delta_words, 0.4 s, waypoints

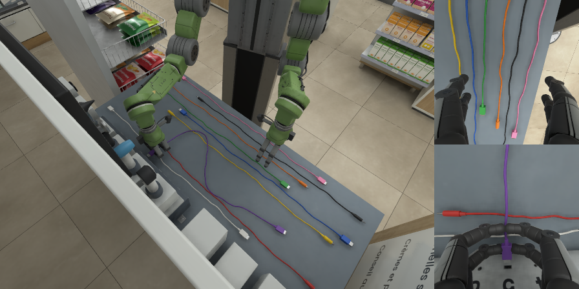R -228 796 460, 2 100 -1, 72 -3 -69, 0, tips 19 -9 130, 18 5 130, -18 14 129, -18 -14 129. L 215 753 444, 0 100 0, 62 0 78, 126, tips 18 74 147, 18 -74 147, -18 -74 147, -18 74 147. Base. Camera 821, 0 85 52, 100 -1 0

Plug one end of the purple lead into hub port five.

R left 8 down 1 near 6 tipaway 1 ccw 1 tipleft 1t500518485i500473475m500473480r500528479 L right 0i500500500 B500500500
